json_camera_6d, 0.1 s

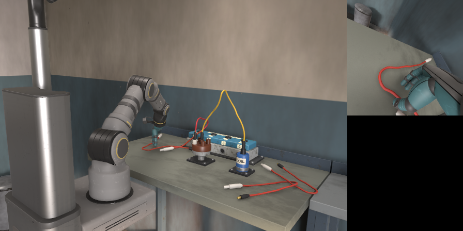R -95 144 1470, -4 100 6, -17 -6 98, 30, tips 13 18 104, 18 61 105, 3 60 105. Base. Camera 463, 1 -98 -19
{"arm": {"position": [-0.095, 0.144, 1.470], "rotation": [-0.985, -0.025, -0.173, -0.171, -0.063, 0.983], "gripper": 0.030, "thumb": [0.013, 0.018, 0.104], "index": [0.018, 0.061, 0.105], "middle": [0.003, 0.060, 0.105]}, "base": [0.000, 0.000, 0.000]}

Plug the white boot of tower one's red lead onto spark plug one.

{"arm": {"position": [-0.113, 0.157, 1.481], "rotation": [-0.984, -0.019, -0.178, -0.177, -0.054, 0.983], "gripper": 0.030, "thumb": [0.013, 0.018, 0.104], "index": [0.018, 0.061, 0.105], "middle": [0.003, 0.061, 0.105]}, "base": [0.000, 0.000, 0.000]}
